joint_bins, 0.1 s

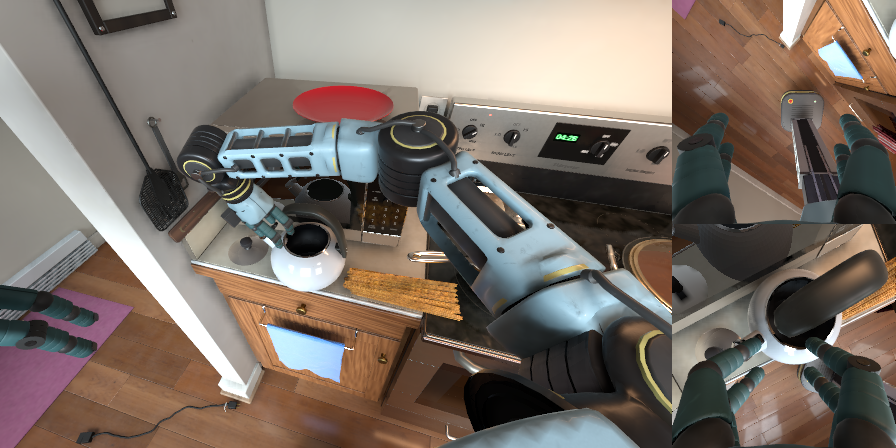R joints 98 15 -102 70 -93 98 32, 553 -132 153, 2 -34 -94, -93 -34 10, 45, tips 19 -31 131, 19 30 131, -19 30 131, -19 -30 131. L joints 121 57 -93 121 -64 101 -24, 367 192 298, 0 0 -100, 0 -100 0, 112, tips 19 66 131, 19 -66 131, -19 -66 131, -19 66 131. Torso joints 795. Camera 125 -39 579, 62 -36 -70, -50 -87 0

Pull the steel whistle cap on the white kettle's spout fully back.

127 130 127 131 127 127 130 103 128 128 128 128 128 128 128 128 128 128 128 128 128 128 128 128 128 128 128 255 128 128 128 128 128 128 128 128 128 128 128 128 128
